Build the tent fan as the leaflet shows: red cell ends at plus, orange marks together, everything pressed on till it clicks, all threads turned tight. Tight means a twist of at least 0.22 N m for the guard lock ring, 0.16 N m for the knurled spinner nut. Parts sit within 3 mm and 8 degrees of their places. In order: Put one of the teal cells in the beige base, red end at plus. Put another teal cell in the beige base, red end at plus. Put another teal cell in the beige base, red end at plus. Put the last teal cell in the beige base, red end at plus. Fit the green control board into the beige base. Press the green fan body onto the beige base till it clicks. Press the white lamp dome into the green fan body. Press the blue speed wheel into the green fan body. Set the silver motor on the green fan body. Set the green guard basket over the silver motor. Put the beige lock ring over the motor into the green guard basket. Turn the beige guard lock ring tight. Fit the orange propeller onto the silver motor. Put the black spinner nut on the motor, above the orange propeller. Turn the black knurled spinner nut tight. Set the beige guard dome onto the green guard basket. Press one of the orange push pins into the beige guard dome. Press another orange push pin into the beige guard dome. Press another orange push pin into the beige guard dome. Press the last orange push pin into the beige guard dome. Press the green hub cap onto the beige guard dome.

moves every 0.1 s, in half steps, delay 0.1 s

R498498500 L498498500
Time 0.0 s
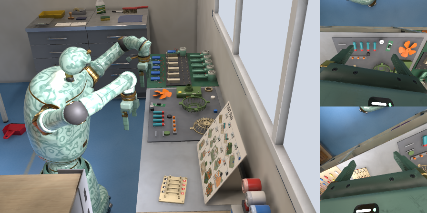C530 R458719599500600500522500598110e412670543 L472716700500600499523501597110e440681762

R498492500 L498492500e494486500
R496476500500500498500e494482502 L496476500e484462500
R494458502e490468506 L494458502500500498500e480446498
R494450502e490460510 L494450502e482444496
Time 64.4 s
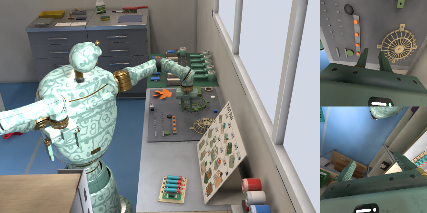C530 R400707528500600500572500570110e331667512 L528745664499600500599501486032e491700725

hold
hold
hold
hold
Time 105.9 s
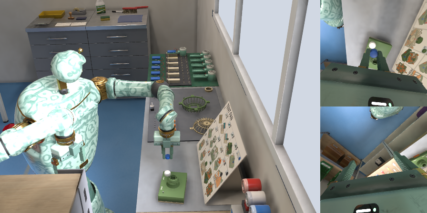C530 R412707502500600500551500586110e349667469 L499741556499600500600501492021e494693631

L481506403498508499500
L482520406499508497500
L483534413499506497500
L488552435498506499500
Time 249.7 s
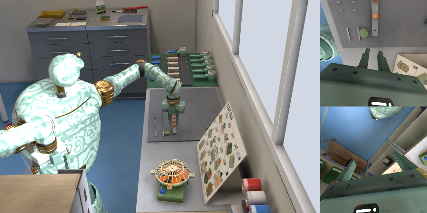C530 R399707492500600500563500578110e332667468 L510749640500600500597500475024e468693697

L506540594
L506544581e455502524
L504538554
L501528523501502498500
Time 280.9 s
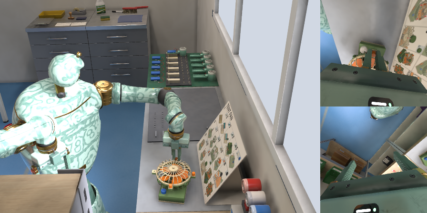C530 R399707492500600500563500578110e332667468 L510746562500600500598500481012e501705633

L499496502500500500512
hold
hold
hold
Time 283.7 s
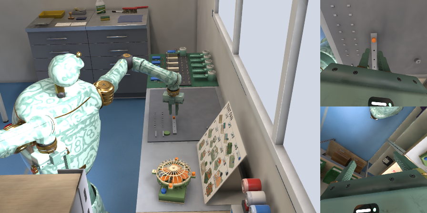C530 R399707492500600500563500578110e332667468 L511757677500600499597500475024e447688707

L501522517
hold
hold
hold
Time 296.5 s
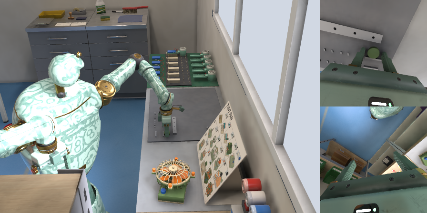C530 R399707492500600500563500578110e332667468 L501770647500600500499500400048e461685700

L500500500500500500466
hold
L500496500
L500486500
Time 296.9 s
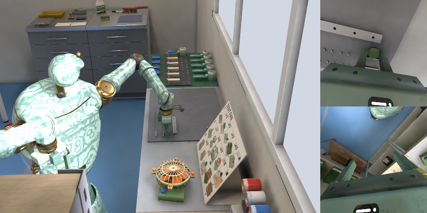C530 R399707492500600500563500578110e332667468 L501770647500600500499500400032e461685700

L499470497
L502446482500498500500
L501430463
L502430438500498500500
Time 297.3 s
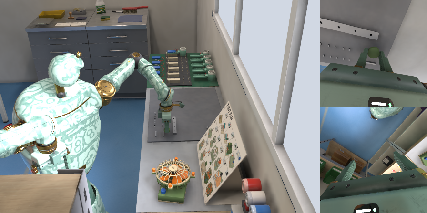C530 R399707492500600500563500578110e332667468 L501761645500600500500500400032e460684701

L505436418
L505446403500498500500
L505456397500496500500
L505462395
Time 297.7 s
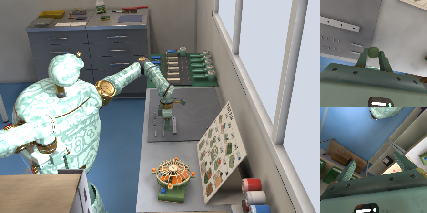C530 R399707492500600500563500578110e332667468 L502748627500600501501501400032e471689695

L506464393498498499500e582566410
L504468392498498499500e576548398
L504468392
L504472392500498500500
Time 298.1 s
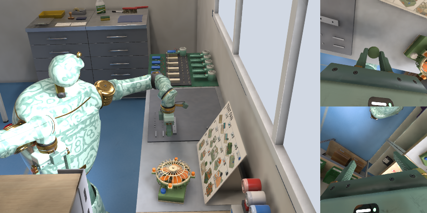C530 R399707492500600500563500578110e332667468 L503741604500600500503500400032e488703676

L504472392
L504474392499496497500
L504476392e526478395
L504478392498498499500e518474395
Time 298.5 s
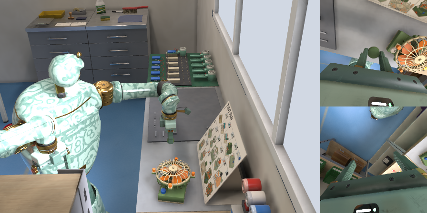C530 R399707492500600500563500578110e332667468 L504735581500600501505501400032e499703652

L504480392498498499500
L504484392
L504488392498498499500
L504498399
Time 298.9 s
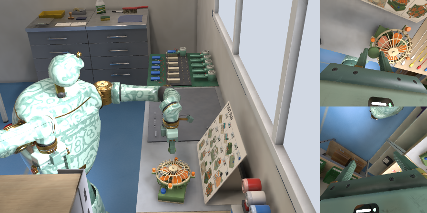C530 R399707492500600500563500578110e332667468 L505731557500600501506501400032e502698628

L504512413498498499500
L502522446
L501524477
L501518496
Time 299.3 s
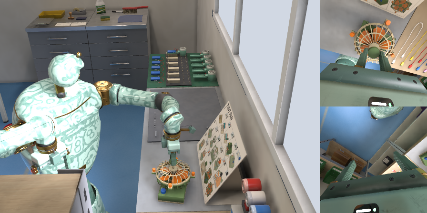C530 R399707491500600500563500578110e332667468 L506734541500600501508501400032e499699610

L502508501498500499500
L500504500
hold
hold
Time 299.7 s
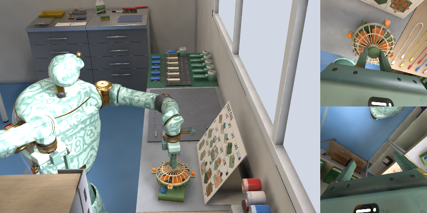C530 R399707492500600500563500578110e332667468 L506736541500600500508500400032e499701610

L499498502
L499500502
L499506502
L497514503
L497516503
L497514501
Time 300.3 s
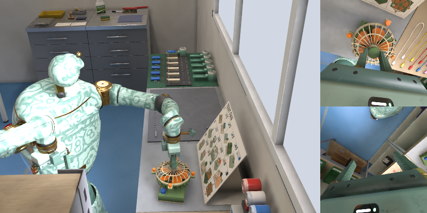C530 R399707492500600500563500578110e332667468 L506737541500600500508500400032e499702610

L497508501
hold
hold
hold
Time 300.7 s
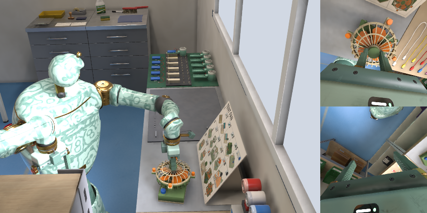C530 R399707492500600500563500578110e332667468 L505739542500600500508500400032e499704611

L500504500
L500510500
L500514500
L499520502
L499524502e498524499
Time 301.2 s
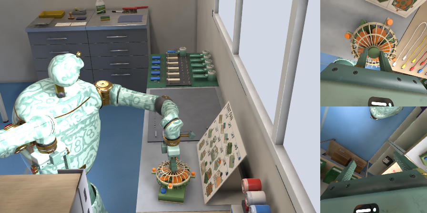C530 R398707492500600500563500578110e332667468 L506740541500600500508500400032e498705611

L500528500
L500528500501500503500
hold
L499524502
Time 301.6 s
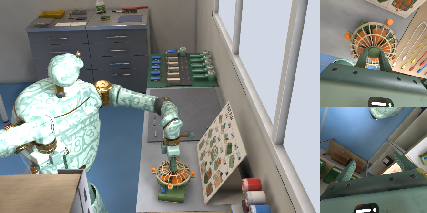C530 R398707492500600500563500578110e332667468 L506740542501600499508499400032e498706611

L499518502
L500514500
L500510500
L500508500
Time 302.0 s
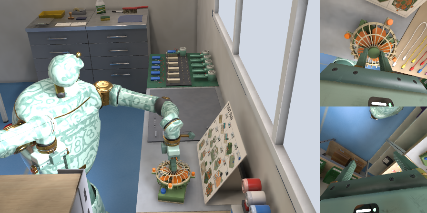C530 R398707492500600500563500578110e332667468 L506740542500600500508500400032e498706611

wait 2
L499504502
L499500502
L500494500
L500492500
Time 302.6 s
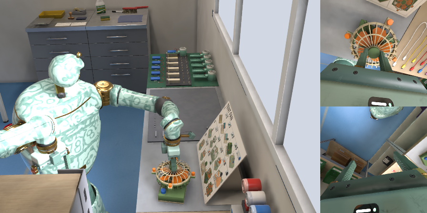C530 R399707492500600500563500578110e332667468 L506740542500600500508500400032e498706611

hold
L497492501
hold
hold
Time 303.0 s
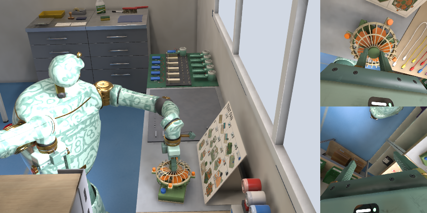C530 R399707492500600500563500578110e332667468 L506740541500600500508500400032e498705611

hold
L499494502500500500528
hold
hold
hold
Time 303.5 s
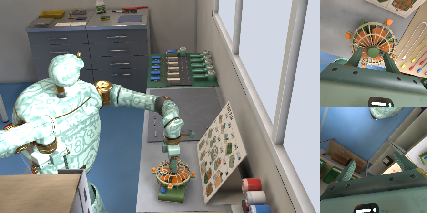C530 R399707492500600500563500578110e332667468 L506739542500600500508500400060e499705611

L500498500
L498486499
L494470505
L484448518
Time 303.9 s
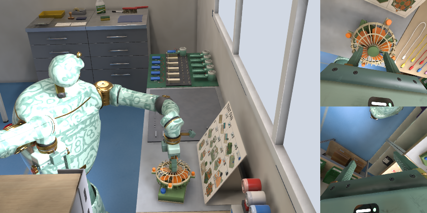C530 R399707492500600500563500578110e332667468 L505737542499600500508500400060e499704610

L468430536
L452426552
L445430563e507430559
L443436564e503434559
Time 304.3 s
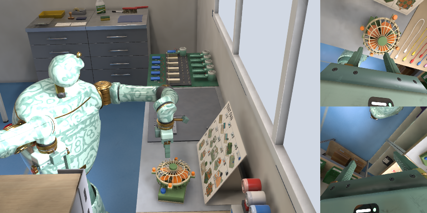C530 R399707492500600500563500578110e332667468 L498723550500600500507500400060e500693617

L446444561e498442554
L459460546e496460539
L474474530
L488488513
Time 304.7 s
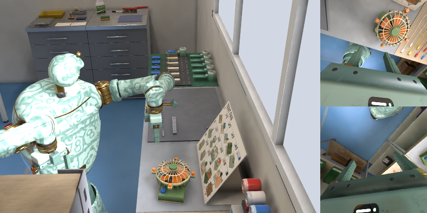C530 R399707492500600500563500578110e332667468 L488713561500600500507500400060e500681628

hold
hold
hold
hold
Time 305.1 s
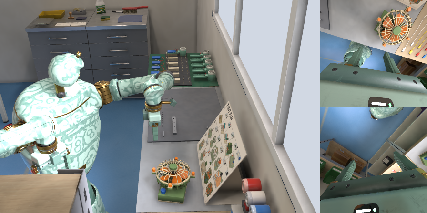C530 R399707492500600500563500578110e332667468 L487712562500600500507500400060e500679629

hold
hold
hold
hold
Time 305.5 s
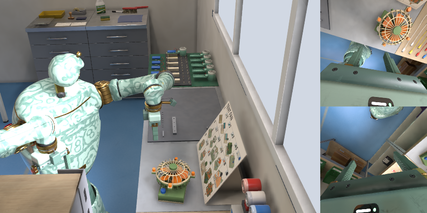C530 R399707492500600500563500578110e332667468 L487712562500600500507500400060e500679629

hold
hold
hold
hold
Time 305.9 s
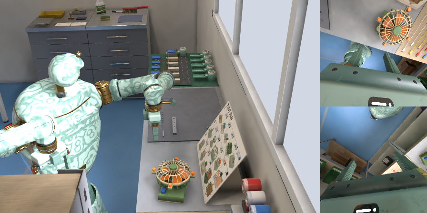C530 R399707492500600500563500578110e332667468 L487712562500600500507500400060e500679629

done
